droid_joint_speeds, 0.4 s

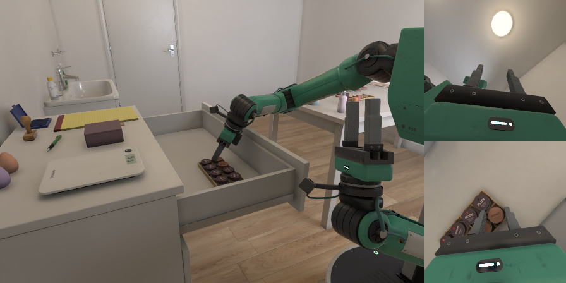R joints 19 61 -23 114 -142 90 69, 549 -476 44, 36 -30 -88, -63 -78 0, 43. L joints 15 -9 -16 101 -25 67 -162, 486 27 334, -14 -28 95, 40 86 31, 56. Torso joints 527. Camera 898 341 461, -35 -86 -38, -92 39 -3

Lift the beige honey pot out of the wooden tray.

[-0.02, -0.01, -0.01, -0.01, -0.02, -0.03, 0.00, 0.61, 0.00, 0.00, 0.00, 0.00, 0.00, 0.00, 0.00, 0.49, 0.000]
